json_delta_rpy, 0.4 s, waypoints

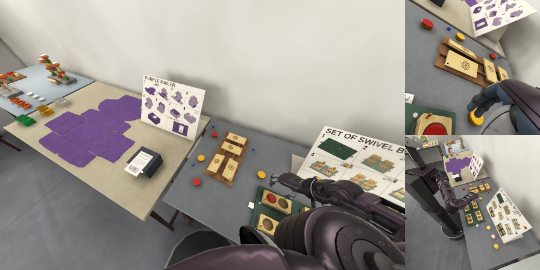R 196 -375 102, -1 0 -100, 97 26 -1, 49, tips 12 9 105, 20 71 105, 5 71 105, -8 33 54, -18 32 48. Base. Camera 122 -30 646, 62 -22 -75, -33 -94 0

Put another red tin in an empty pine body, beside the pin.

{"arm": {"position": {"x": -8.1, "y": 13.5, "z": 0.3}, "rotation": {"roll": -0.2, "pitch": -0.4, "yaw": 0.0}, "grip": 0.63, "thumb": {"thumb_x": 0.1, "thumb_y": -1.3, "thumb_z": 0.0}, "index": {"index_x": 0.0, "index_y": 0.5, "index_z": 0.0}, "middle": {"middle_x": 0.0, "middle_y": 0.5, "middle_z": 0.0}, "ring": {"ring_x": 0.0, "ring_y": 0.6, "ring_z": 0.9}, "little": {"little_x": 0.6, "little_y": -0.3, "little_z": 1.4}}, "base": {"forward": 0.2, "left": -0.2, "turn_left": 0.0}}
